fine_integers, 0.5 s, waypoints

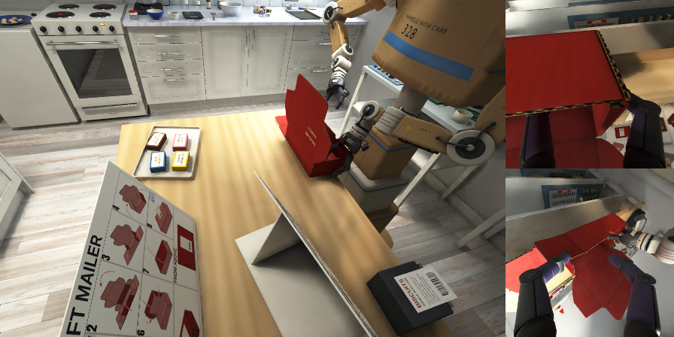R 236 -153 942, 49 72 -49, -26 66 71, 59, tips 0 -38 146, 0 38 146. L 364 110 862, 48 9 -87, 0 99 11, 57, tips 0 38 146, 0 -35 146. Base. Camera 859 628 1465, -25 -67 -70, -96 28 6
23565,-15311,94242,-329,23045,11049,5945,0,-3836,14609,0,3769,14626,36416,11020,86231,427,26398,1415,5676,0,3835,14576,0,-3502,14626,0,0,0

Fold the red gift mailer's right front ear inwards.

28388,-15231,90850,930,23219,12417,5955,0,-3772,14622,0,3787,14629,36303,11185,85228,577,26483,1773,8198,0,3817,14575,0,-6065,14719,-1,-5,-1
